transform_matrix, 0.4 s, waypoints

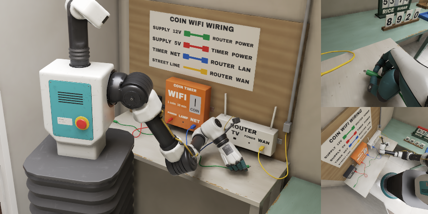R 327 -579 21, 21 -53 -82, -93 -37 0, 2, tips 18 34 106, 18 57 109, 7 45 64, -10 42 57, -22 41 52. Base. Camera -1203 -498 969, 90 17 -41, 20 -98 2
matrix: 0.298 -0.930 0.214 0.327 -0.763 -0.367 -0.533 -0.579 0.574 -0.004 -0.819 0.021; gripper: 0.002; thumb: 0.018 0.034 0.106; index: 0.018 0.057 0.109; middle: 0.007 0.045 0.064; ring: -0.010 0.042 0.057; little: -0.022 0.041 0.052
base: 0.000 0.000 0.000

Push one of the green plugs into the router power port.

matrix: 0.298 -0.930 0.214 0.328 -0.763 -0.366 -0.533 -0.579 0.574 -0.004 -0.819 0.021; gripper: 0.000; thumb: 0.018 0.036 0.105; index: 0.019 0.052 0.106; middle: 0.007 0.045 0.065; ring: -0.010 0.042 0.058; little: -0.021 0.041 0.052
